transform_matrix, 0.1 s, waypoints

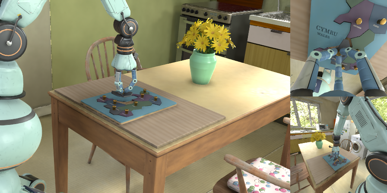R 381 -144 73, 1 1 -100, -34 -94 -1, 8, tips 0 -12 146, 10 6 145, -11 6 145. Base. Camera -706 -1003 598, 76 53 -37, 59 -81 6
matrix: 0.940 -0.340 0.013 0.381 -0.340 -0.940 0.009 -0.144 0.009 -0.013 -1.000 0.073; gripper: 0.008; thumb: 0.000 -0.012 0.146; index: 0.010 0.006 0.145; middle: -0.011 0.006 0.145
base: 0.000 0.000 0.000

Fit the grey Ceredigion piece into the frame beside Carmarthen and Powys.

matrix: 0.942 -0.335 0.009 0.378 -0.335 -0.942 0.004 -0.157 0.007 -0.006 -1.000 0.060; gripper: 0.000; thumb: 0.000 -0.001 0.140; index: -0.003 -0.002 0.137; middle: 0.002 -0.002 0.137
